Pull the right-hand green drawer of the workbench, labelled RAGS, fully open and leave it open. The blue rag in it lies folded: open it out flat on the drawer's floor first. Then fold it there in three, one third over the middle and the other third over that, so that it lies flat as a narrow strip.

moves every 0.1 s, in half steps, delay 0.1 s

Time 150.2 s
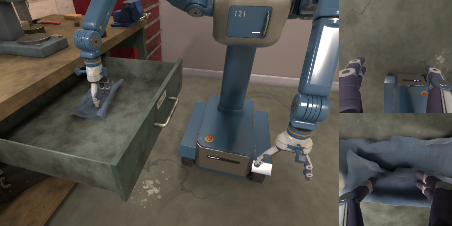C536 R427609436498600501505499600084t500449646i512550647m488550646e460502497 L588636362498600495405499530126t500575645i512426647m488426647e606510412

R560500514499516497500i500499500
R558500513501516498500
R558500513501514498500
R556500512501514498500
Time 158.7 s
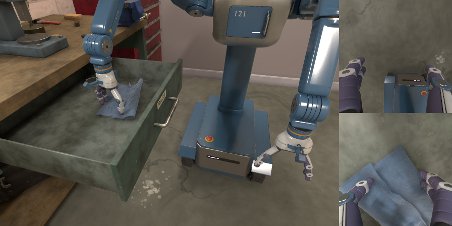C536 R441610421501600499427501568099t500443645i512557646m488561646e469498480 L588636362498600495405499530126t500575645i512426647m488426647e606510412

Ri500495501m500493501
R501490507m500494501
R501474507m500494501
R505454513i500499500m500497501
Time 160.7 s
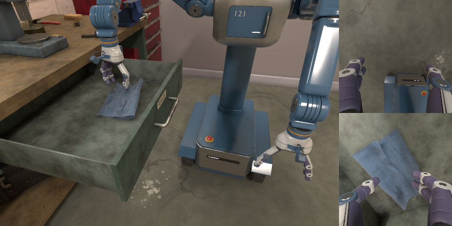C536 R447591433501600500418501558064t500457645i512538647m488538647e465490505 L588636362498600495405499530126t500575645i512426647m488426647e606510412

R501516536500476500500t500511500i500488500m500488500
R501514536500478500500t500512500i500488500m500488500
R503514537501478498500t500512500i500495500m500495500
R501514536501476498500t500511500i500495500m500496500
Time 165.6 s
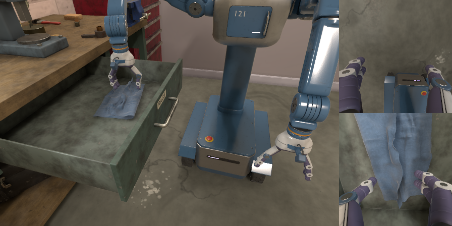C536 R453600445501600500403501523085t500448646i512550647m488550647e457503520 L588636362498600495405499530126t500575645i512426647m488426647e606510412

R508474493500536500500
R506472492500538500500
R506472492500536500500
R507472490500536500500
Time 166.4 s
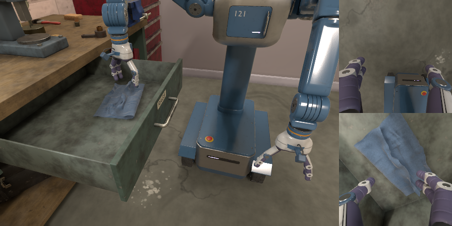C536 R455589436500600500428500569090t500446645i512553647m488552647e466488508 L588636362498600495405499530126t500575645i512426647m488426647e606510412

hold
hold
hold
hold
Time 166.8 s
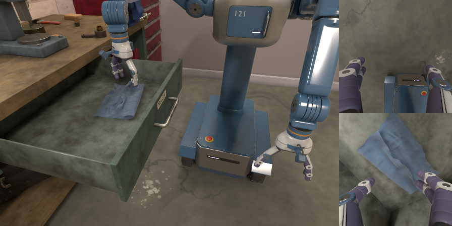C536 R456588436500600500431500572090t500446645i512553647m488552647e466487508 L588636362498600495405499530126t500575645i512426647m488426647e606510412

R500500513500512500500t500507500i500495500m500495500
R503502517502524501500t500514500i500488500m500488500
R503504521503532499500i500488500m500488500
R503504521503536499500i500488500m500488500
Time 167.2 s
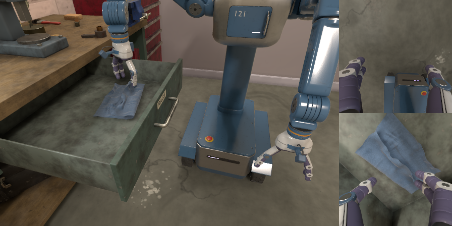C536 R456589437500600501439499579073t500455645i512545647m488545647e466488509 L588636362498600495405499530126t500575645i512426647m488426647e606510412

R503504523502540501500t500503500i500488500m500488500
R503506523502540501500t500503500i500488500m500488500
R503506523502540501500t500511500i500488500m500488500
R503506523502540501500t500512500i500488500m500488500
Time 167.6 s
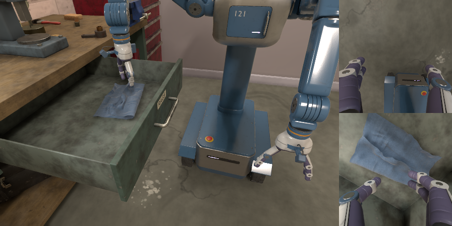C536 R456590439500600501459499591056t500460645i512533647m488533647e464490511 L588636362498600495405499530126t500575645i512426647m488426647e606510412

R503504523502538501500t500512500i500488500m500488500
R504504524502538501500t500512500i500489500m500489500
R504506524502538501500t500512500i500495500m500494500
R504506524503540499500t500502500m500498500
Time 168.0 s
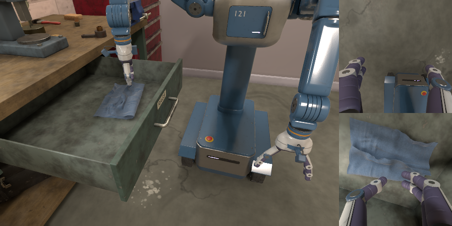C536 R457592441500600502486498599027t500475645i512519647m488519647e463492514 L588636362498600495405499530126t500575645i512426647m488426647e606510412

R502506525503540499500t500508497i500491497m500492497
R502504525502538501500t500504500i500498500m500498500
R504504526502538501500t500509498i500495498m500494498
R504504526504540502500t500514494i500490496m500490496
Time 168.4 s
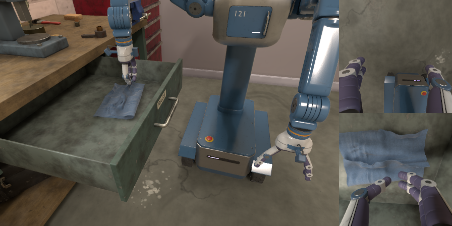C536 R458594444500600503517497598012t500484644i512513646m488513646e460497518 L588636362498600495405499530126t500575645i512426647m488426647e606510412

R504506526504540502500t500499501i500502501m500502501
R504506526504538500500m500506502
R504504526504538500500
R502504525504538502500
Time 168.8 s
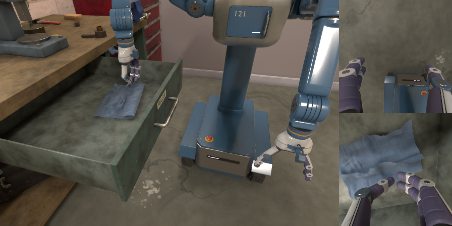C536 R458595447501600505541495591007t500487644i512512646m488512646e459499519 L588636362498600495405499530126t500575645i512426647m488426647e606510412

R504504526504540502500
R503504528504540502500
R503504528504540502500
R503504528506538501500
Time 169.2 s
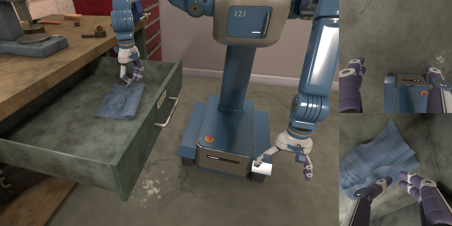C536 R459597449501600507564494576013t500484645i512515647m488515646e458501521 L588636362498600495405499530126t500575645i512426647m488426647e606510412

R503504528506538501500
R503504528506538501500
R503506528505540503500
R501504527505538503500
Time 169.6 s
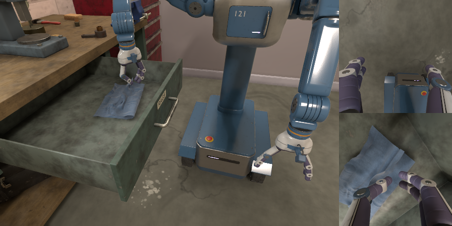C536 R460598452502599510585493553013t500484645i512515647m488515646e457504522 L588636362498600495405499530126t500575645i512426647m488426647e606510412

R503504528506538501500
R503504528506538501500
R503504528506538501500
R503502528505538503500
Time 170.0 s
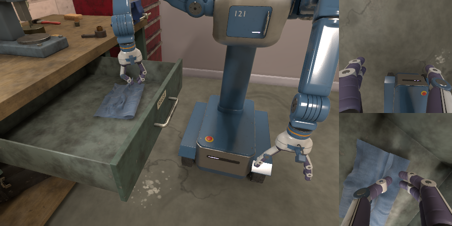C536 R460600454504599513596492527013t500484645i512515647m488515646e456506523 L588636362498600495405499530126t500575645i512426647m488426647e606510412

R503502528505538503500
R502504529506538501500
R502506529506538501500
R502510529506538501500
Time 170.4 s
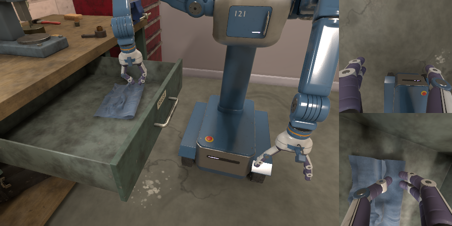C536 R461602457507599516600493500013t500484645i512515647m488515646e455510525 L588636362498600495405499530126t500575645i512426647m488426647e606510412

R503516528504532502500
R501520527504524502500
R501524522502514501500
R500522520
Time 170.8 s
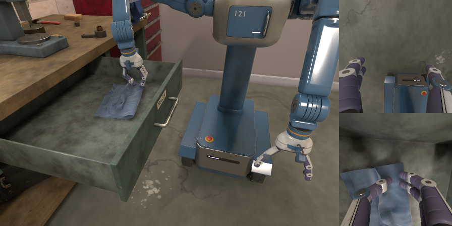C536 R461606459509598517598495479013t500484645i512515647m488515646e454513524 L588636362498600495405499530126t500575645i512426647m488426647e606510412

R501512518
hold
hold
R499498517501500498500
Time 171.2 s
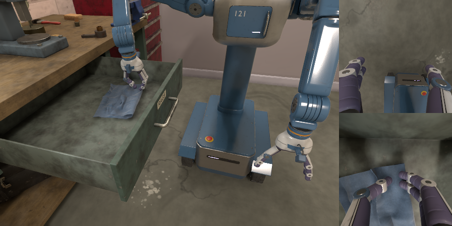C536 R461609459509598517597495478013t500484645i512515647m488515646e454512523 L588636362498600495405499530126t500575645i512426647m488426647e606510412

Rm500501501
R499498517t500486500i500512500m500514501
R494498517500500500500t500470499i500524500m500530500
R492498516t500454497i500534500m500546498
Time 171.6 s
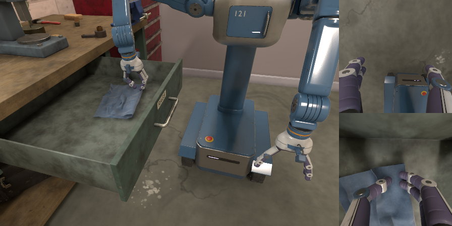C536 R461609459509598517597495478017t500482645i512517647m488516646e454512523 L588636362498600495405499530126t500575645i512426647m488426647e606510412

R491498516499500502500t500442493i500539499m500559493
R491498516t500440485i500535500m500542496
R491496516498500499500t500461486i500521500m500515501
R491494516t500496501i500514499m500501503
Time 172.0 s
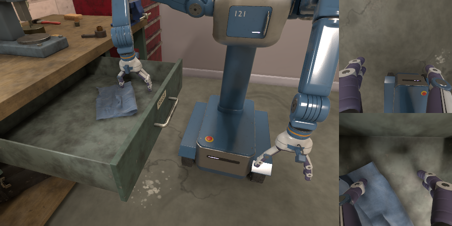C536 R459610458508598516597496478126t500420640i512561648m488574643e454512523 L588636362498600495405499530126t500575645i512426647m488426647e606510412

R491494516497500501500t500515510i500506499m500496503
R492494516t500518511
R493494515t500512506m500499501
R492494516500500500500t500507504
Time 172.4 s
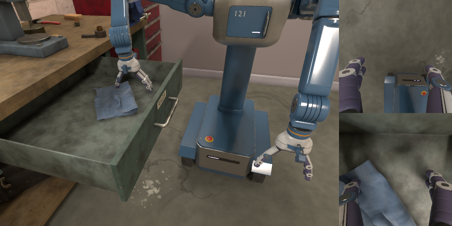C536 R457609458507599515597496478126t500419643i512574647m488574646e454514524 L588636362498600495405499530126t500575645i512426647m488426647e606510412

R492496516497498501500t500506503
R492496516t500505502
R492496516498500499500
R492496516t500503501
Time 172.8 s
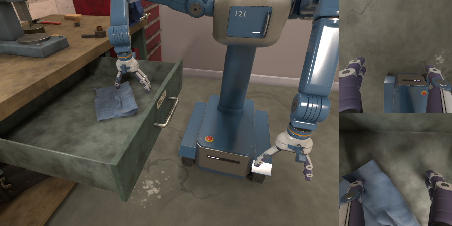C536 R456609457505599514598498479126t500425645i512574647m488574647e454515525 L588636362498600495405499530126t500575645i512426647m488426647e606510412

R492498516t500502501
R492498516498500499500
R492498516t500501501
R492498518
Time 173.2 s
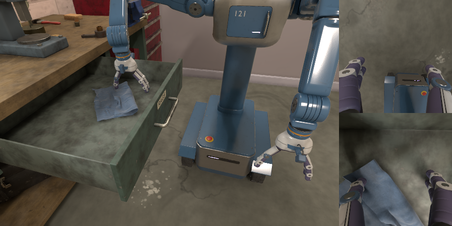C536 R454609457505599513598498478126t500426646i512574647m488574647e454514525 L588636362498600495405499530126t500575645i512426647m488426647e606510412

R492496518498500499500
R492496516t500501500
R492498516t500500499
R492498518498498499500
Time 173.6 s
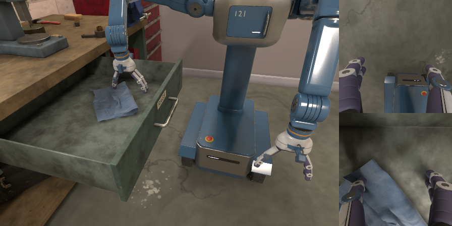C536 R452609456504599512598499478126t500427646i512574647m488574647e454515525 L588636362498600495405499530126t500575645i512426647m488426647e606510412

R492496516t500499500
R492496516498500499500
R492496518498500499500
R492496518
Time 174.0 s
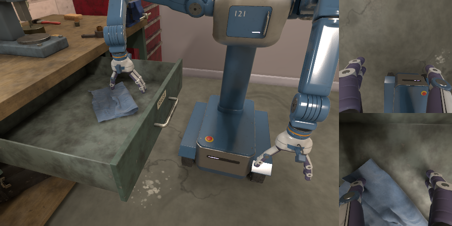C536 R450609456503599511598499479126t500425646i512574647m488574647e454516526 L588636362498600495405499530126t500575645i512426647m488426647e606510412

R492496518498500499500
R494496517
R494496517498500499500
R494496517
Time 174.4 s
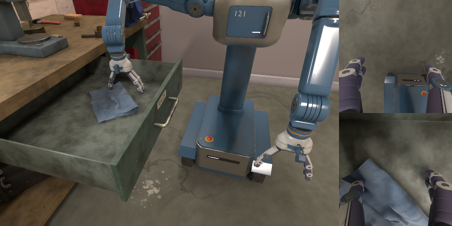C536 R448609455502600510598500479126t500425646i512574647m488574647e453517526 L588636362498600495405499530126t500575645i512426647m488426647e606510412

R492494518498500499500
hold
R498496519
R500496520500500500500
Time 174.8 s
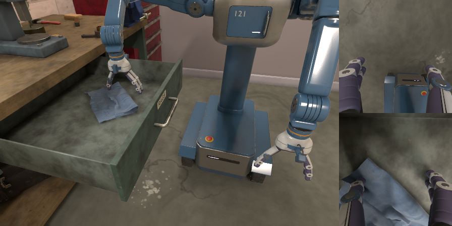C536 R446609455502600508598500479126t500425646i512574647m488574647e453517527 L588636362498600495405499530126t500575645i512426647m488426647e606510412

hold
hold
R502472519
R503450512
